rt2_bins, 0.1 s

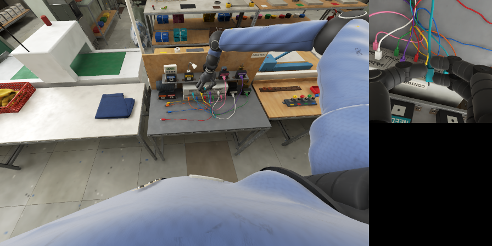R 820 -211 201, 9 2 -100, -27 96 0, 5, tips 0 -17 158, 15 8 160, -15 14 159. Base. Camera 127 -11 877, 52 -3 -85, -6 -100 0

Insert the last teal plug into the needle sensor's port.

0 142 121 130 128 128 115 255 128 128 128 128 128 128 128 128 128 128 128 128
